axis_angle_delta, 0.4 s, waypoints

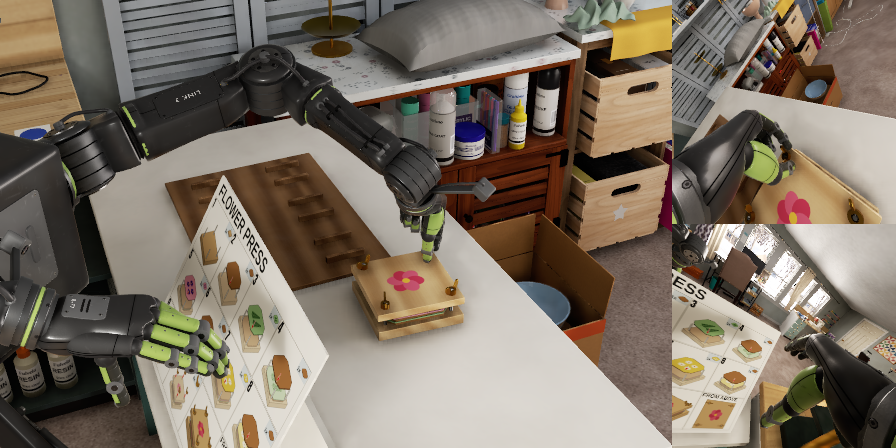R 451 -117 267, 36 21 -91, 78 46 42, 96, tips 15 -12 123, 21 106 124, 4 107 125, -13 107 122, -28 105 102. L 513 479 67, 0 0 -100, 22 -98 0, 7, tips 13 -28 124, 21 -56 123, 7 -44 74, -10 -40 66, -21 -39 59. Base. Camera 918 -630 870, -39 75 -54, 90 44 -4

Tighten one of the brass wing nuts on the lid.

right position: 0.0 0.0 0.0; rotation: 0.89 0.41 -0.20 0.2; thumb: -0.1 0.0 0.0; index: 0.0 0.0 0.0; middle: 0.0 0.0 0.0; ring: 0.0 0.0 0.0; little: -0.1 0.0 0.0
left position: 0.1 0.0 1.3; rotation: 0.02 0.00 1.00 23.0; gripper: 0.9; thumb: 0.2 -0.1 0.0; index: -0.6 -0.8 0.2; ring: 0.0 0.0 0.0; little: 0.0 0.0 0.1
base: 0.0 0.0 0.0
